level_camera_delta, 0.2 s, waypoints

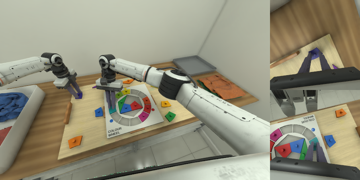R -139 464 288, -5 94 -34, -99 0 16, 12. L -396 483 397, 0 100 0, 4 0 100, 32. Base. Camera 522, 0 74 67, 100 0 0

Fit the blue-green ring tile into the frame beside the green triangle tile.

R508479510500509500488 L500500500 B500500500
